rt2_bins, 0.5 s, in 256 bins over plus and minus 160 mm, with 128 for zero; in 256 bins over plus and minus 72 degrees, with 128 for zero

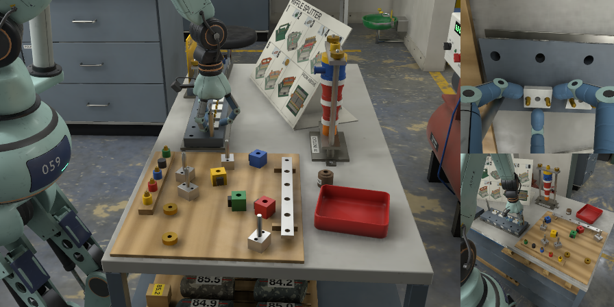R 349 292 36, 1 0 -100, 16 99 1, 37, tips 0 -29 133, 25 16 134, -18 11 130. Base. Camera 861 -841 634, -34 81 -48, 93 37 -3

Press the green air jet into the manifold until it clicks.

0 128 128 130 128 128 128 174 128 128 128 127 127 128 126 129 129 128 128 128
